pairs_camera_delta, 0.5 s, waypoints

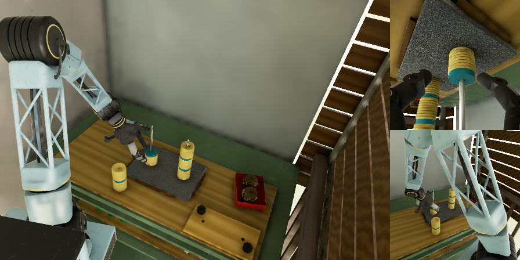R -231 92 1327, 42 65 63, -13 -65 75, 71, tips 0 -48 176, 30 122 159, 0 46 178, -30 122 159. Camera 1062, 12 -76 -64

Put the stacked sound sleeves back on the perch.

position x=-89 y=+13 z=-131 rotation rx=-1.2 ry=+4.5 rz=+3.4 grip=+1 thumb thumb_x=+0 thumb_y=-1 thumb_z=+0 index index_x=+0 index_y=+2 index_z=-2 middle middle_x=+0 middle_y=+1 middle_z=+0 ring ring_x=+0 ring_y=+2 ring_z=-2
